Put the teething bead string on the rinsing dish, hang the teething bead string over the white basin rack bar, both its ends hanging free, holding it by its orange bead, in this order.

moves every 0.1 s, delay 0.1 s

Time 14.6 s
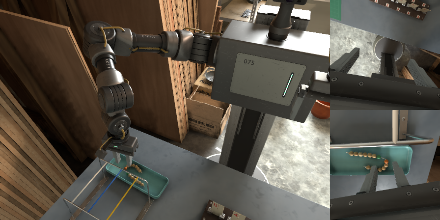C542 R461682383500600500405500532034e445592437 L595611358500600500409500542110e660539354

R499489497
hold
hold
hold
R502512504500500500512
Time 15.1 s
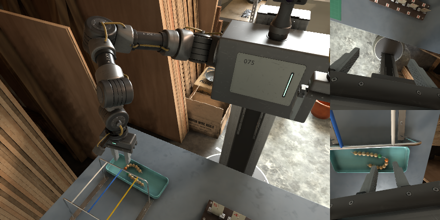C542 R461678381500600500405500532034e446588437 L595611358500600500409500542110e660539353

R503525507500501500500
R502535507
R501535504
R501530503
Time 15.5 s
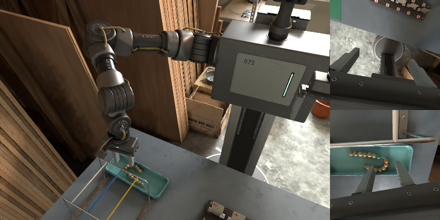C542 R461686383500600500405500533046e445593437 L595611358500600500409500542110e660539353

R501520501
R500510500
hold
hold
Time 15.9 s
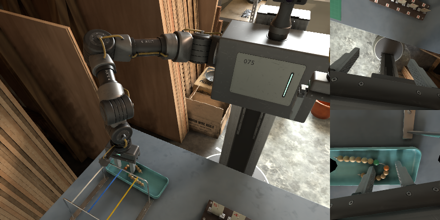C542 R462696384500600500405500533046e444599435 L595611358500600500409500542110e660539353

hold
R500500500500500500460
R500500500500500500460
R500500500500500500460
R500500500500500500460
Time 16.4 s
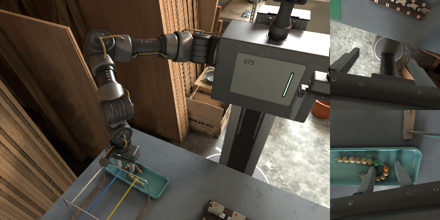C542 R462696384500600500405500533035e444599435 L595611358500600500409500542110e660539353

R500500500500500500472
hold
hold
hold
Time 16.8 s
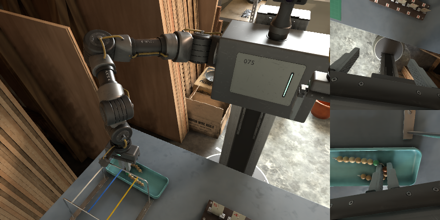C542 R461696384500600500405500533010e444599435 L595611358500600500409500542110e660539353

R501493500
R501481500e502487502
R500467500500496500500e503479505
R500458501500490500500e504474508
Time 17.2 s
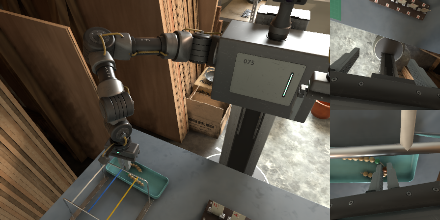C542 R462691384500600500405500532010e444597436 L595611357500600500409500542110e660539353

R500452500500482500500
R500450500500475500500
R500450500501470500500
R501451500501469500500e510468506
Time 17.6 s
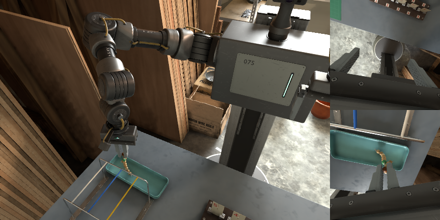C542 R461672384500600499400500505010e446586440 L595611358500600500409500542110e660539354

R501450499501469500500e515460506
R500449499500469501500e516461507
R499450497500469501500e517465504
R497452492500469500500e522463499
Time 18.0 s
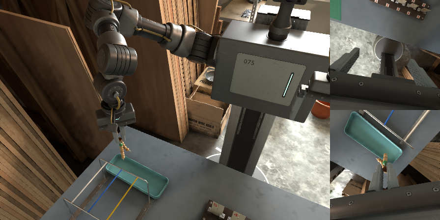C542 R462652384500600499407500462010e451572443 L595611358500600500409500542110e660539354

R492457483501469500500e526466489
R488464473501468500500e527473477
R485475463500470501500e526484466
R482487457500472501500e525493458
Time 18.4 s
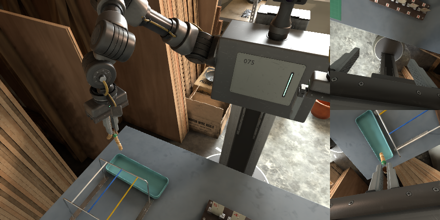C542 R458635376501600500432501427010e460559439 L595611358500600500409500542110e660539353

R482497457500479501500e524502455
R483502461
R486503468499497500500
R490503477
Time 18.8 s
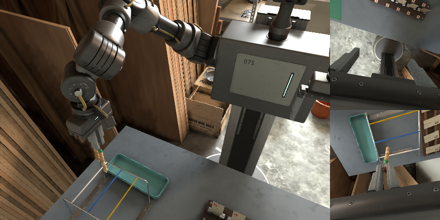C542 R451633359500600501451501413010e470558421 L595611357500600500409500542110e660539354

R493502486
hold
R499500498
hold
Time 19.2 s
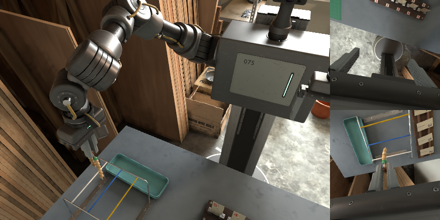C542 R449634354500600500451500413010e474561413 L595611357500600500409500542110e660539354

hold
hold
hold
hold
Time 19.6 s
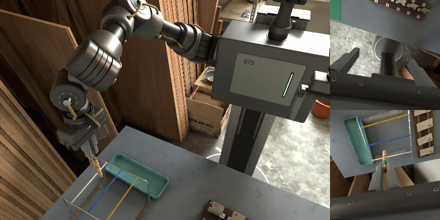C542 R449634354500600500451500413010e474562413 L595611358500600500409500542110e660539354

hold
R502507502
R503514504
R499518506
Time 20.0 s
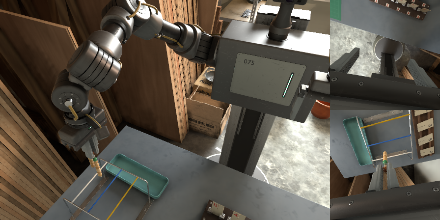C542 R449636355500600500451500413010e473562414 L595611358500600500409500542110e660539354

R493517506
R488516507
R487515507
R490517506
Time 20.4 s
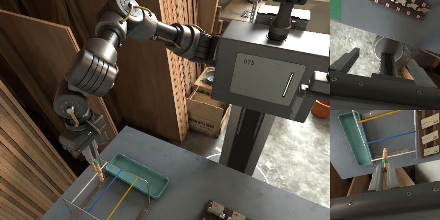C542 R446643357500600500451500413010e469565416 L595611358500600500409500542110e660539354

R494521504
R497526502
R499529501
R499528501e487521500
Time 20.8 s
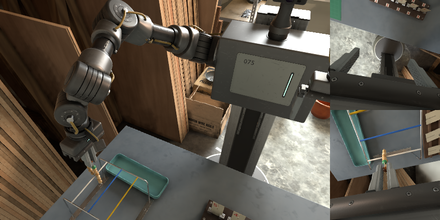C542 R444652359500600500451500413010e464570418 L595611358500600500409500542110e660539354

R497526502
R496521502
R496517502
R498511501
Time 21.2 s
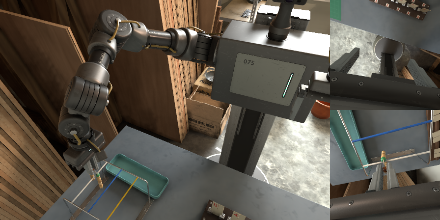C542 R443662359500600500451500413010e460577418 L595611358500600500409500542110e660539354

R499506501
hold
hold
R500500500
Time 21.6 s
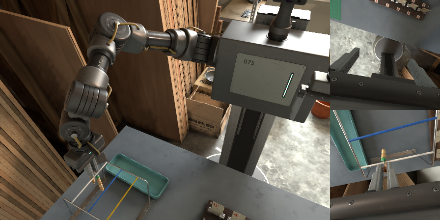C542 R442664359500600500451500413010e459579418 L595611358500600500409500542110e660539354

hold
hold
hold
hold
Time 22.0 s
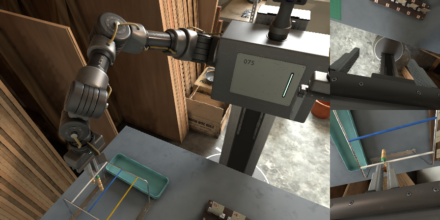C542 R442664359500600500451500413010e459579418 L595611358500600500409500542110e660539354

hold
hold
hold
hold
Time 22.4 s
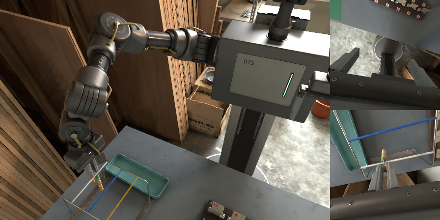C542 R442664359500600500451500413010e459579418 L595611358500600500409500542110e660539354

hold
hold
R500500500500500500534
hold
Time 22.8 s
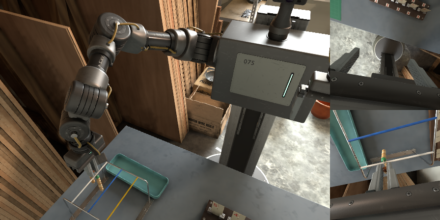C542 R442664359500600500451500413010e459579418 L595611358500600500409500542110e660539354

hold
hold
hold
hold
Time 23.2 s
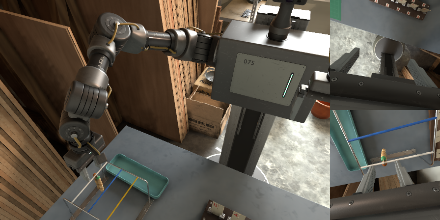C542 R442664359500600500451500413044e459579418 L595611358500600500409500542110e660539354

R500499501
R500489501
R501476501
R505465502
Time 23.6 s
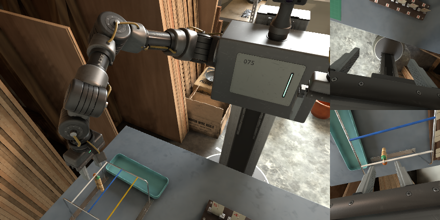C542 R442662360500600500451500413044e459578418 L595611357500600500409500542110e660539354

R509460505
R514460509
R518461511
R519467512
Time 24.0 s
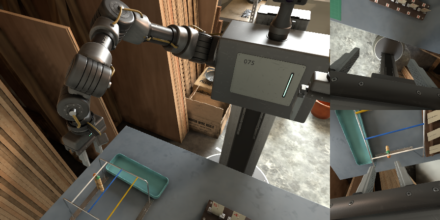C542 R446646362500600499451500413044e462570421 L595611357500600500409500542110e660539354

R516473510
R510483506
R504493503
hold
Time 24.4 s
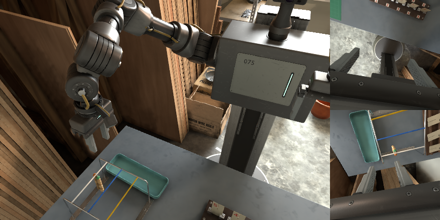C542 R452637365500600499451500413044e463563426 L595611358500600500409500542110e660539354

R500501500
hold
hold
hold
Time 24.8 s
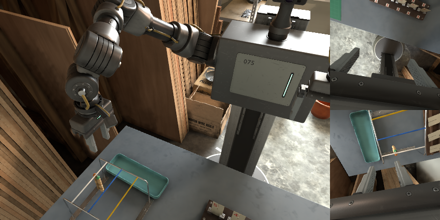C542 R452637365500600500451500413044e463563426 L595611358500600500409500542110e660539354

hold
hold
hold
hold
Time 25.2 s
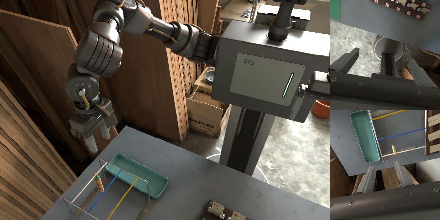C542 R452637365500600500451500413044e463563426 L595611358500600500409500542110e660539354

hold
hold
hold
hold
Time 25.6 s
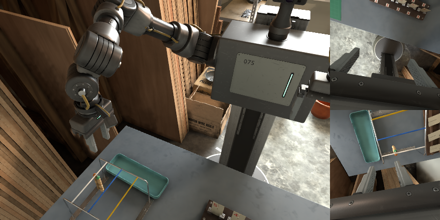C542 R452637365500600500451500413044e463563426 L595611358500600500409500542110e660539354

done
